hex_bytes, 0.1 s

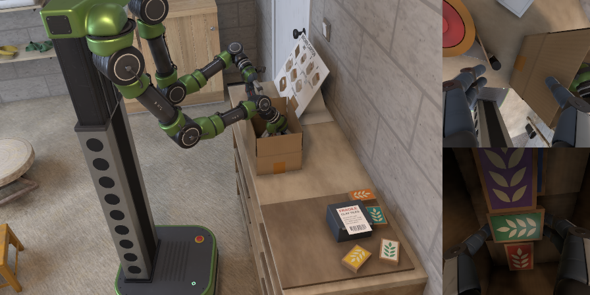R 144 1161 1473, 0 100 0, -99 0 -10, 79, tips 0 -48 145, 12 49 147, -12 48 147. L 83 1045 1674, 29 88 -39, 33 -47 -82, 99, tips 0 59 145, 12 -58 146, -12 -58 147. Base. Camera 1193, -5 61 79, 100 8 0

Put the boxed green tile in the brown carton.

8008008008008008005EC8007CC80080082D80080082D80080080080080080080035B800800800800800800800800800800800800
